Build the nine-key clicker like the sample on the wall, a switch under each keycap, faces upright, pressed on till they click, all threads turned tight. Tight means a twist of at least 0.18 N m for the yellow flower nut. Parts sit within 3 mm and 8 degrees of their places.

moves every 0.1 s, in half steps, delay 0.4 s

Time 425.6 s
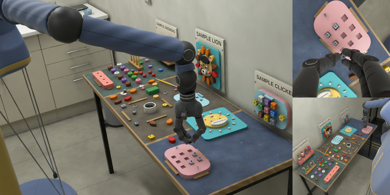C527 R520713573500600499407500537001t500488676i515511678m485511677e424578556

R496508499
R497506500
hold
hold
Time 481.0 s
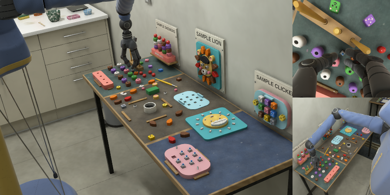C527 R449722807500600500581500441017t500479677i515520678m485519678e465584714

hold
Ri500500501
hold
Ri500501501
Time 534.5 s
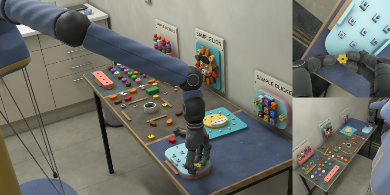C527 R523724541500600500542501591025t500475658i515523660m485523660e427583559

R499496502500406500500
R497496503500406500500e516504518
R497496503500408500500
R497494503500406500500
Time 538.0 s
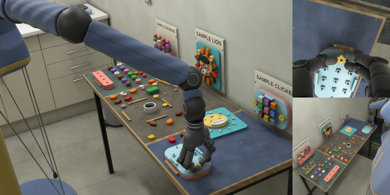C527 R523724542500600500409500458012t500480658i515512661m485519660e428580560

R497496500498594499500t500509496i500490495
R498496499501594498500
R498496499501594498500
R498498499498594499500
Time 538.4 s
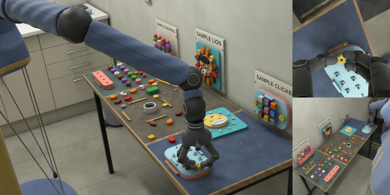C527 R523724541499600500402499518012t500481658i515512661m485519660e429580560

R498498499500594500500
R498498499500594500500i500490495m500489495
R498498499500594500500e513510516
R498498499498596499500
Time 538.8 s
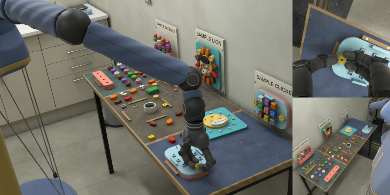C527 R523724541500600500438500578012t500481658i515512661m485519661e428581559

R497498497498600499500
R498498496500596500500
R498498496500596500500
R498498496498598499500e511506512
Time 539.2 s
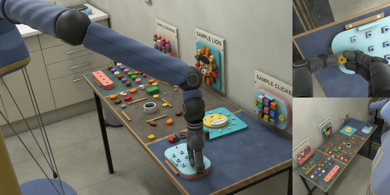C527 R522724541500600500502500600012t500481658i515512661m485519661e427582559

R498498496498598499500
R497498495500600500500
R495498496500600500500e513508513
R495498496500598500500
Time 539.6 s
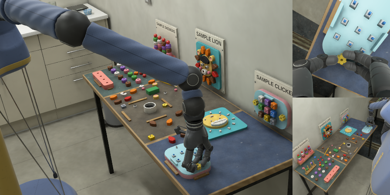C527 R522724542500600500576500565011t500481658i515512661m485519661e426583558

R494498495500602500500
R494498495498602499500
R494498498498598499500e511508509
R494498498500598500500
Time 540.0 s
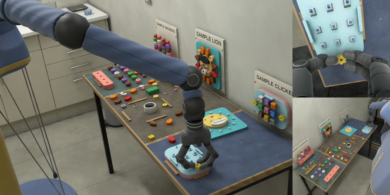C527 R523724542500600500600500507012t500481658i515511661m485518661e426584558

R493498499500598500500
R493498499500576500500
R491498498500536500500
hold
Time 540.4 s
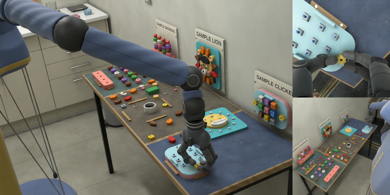C527 R523724542500600500577500436012t500480658i515511661m485518660e425587557

hold
Rt500507497i500493496m500493496
Rt500502499i500498499m500497499
Rt500499500i500501500m500501500
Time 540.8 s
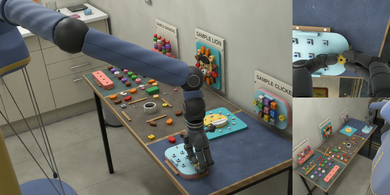C527 R523724542500600500542500409012t500480658i515511661m485518660e425588557

Rt500498500i500502500m500502500
Rt500497500i500504500m500504500
Rt500496500i500505500m500505500
Rt500494501i500513500m500505500
Rt500496500i500513499m500502500
Rt500499500i500507499
Ri500501499
R495494503500494500500i500498500
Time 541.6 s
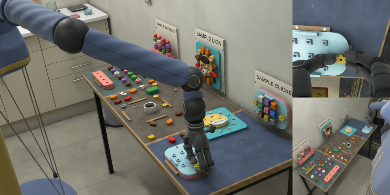C527 R523725542500600500542500409021t500476658i515516661m485522661e425588557

R493494502500458500500e517494514
R493496502500420500500
R492496501500404500500t500502500
R493494502500404500500
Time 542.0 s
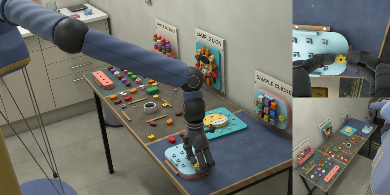C527 R523724542500600500543500410028t500474658i515525660m485524661e425588557

R494494501501404498500
R494496501501404498500e520494514
R496496499500406500500
R497494500500408500500
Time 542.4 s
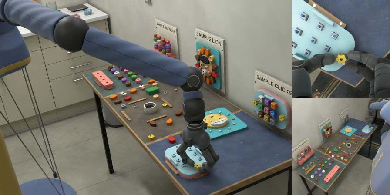C527 R522724542500600500590500457026t500475659i515523660m485524661e425586558

R494496501500406500500
R494496501500406500500
R497494500500406500500e520498519
R497494500500406500500
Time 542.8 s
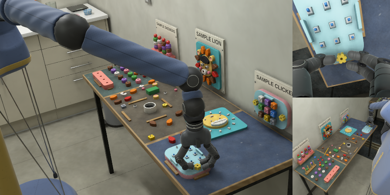C527 R523724541500600500598500519025t500475658i515523660m485524661e426585558

R497496500500406500500
R497496500500406500500
R497496500500406500500
R496496502500406500500
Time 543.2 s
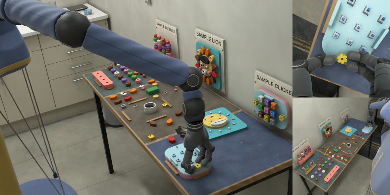C527 R523724541500600500561500579025t500475658i515523660m485524661e427583559

R497496503500406500500
R497494503501406498500
R497494503501406498500e516506513
R497496500500406500500
